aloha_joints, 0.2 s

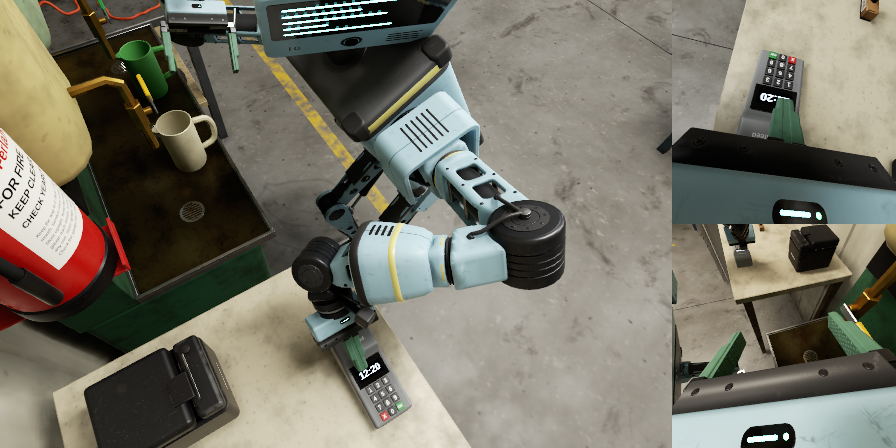R joints 112 39 -27 126 -79 86 3, 395 -95 280, 30 79 -54, 95 -20 24, 110. L joints 12 121 15 124 -100 97 133, 402 509 66, 1 67 -75, 100 -1 0, 0. Torso joints 353. Camera 521 635 838, -25 -44 -86, -86 51 -1
[0.204, 2.107, 0.262, 2.171, -1.749, 1.693, 2.327, 0.00, 1.956, 0.675, -0.466, 2.199, -1.382, 1.497, 0.061, 1.00, 0.353]

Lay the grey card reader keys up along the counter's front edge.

[0.228, 2.105, 0.261, 2.180, -1.738, 1.708, 2.322, 0.36, 1.956, 0.675, -0.466, 2.199, -1.382, 1.496, 0.061, 1.00, 0.353]
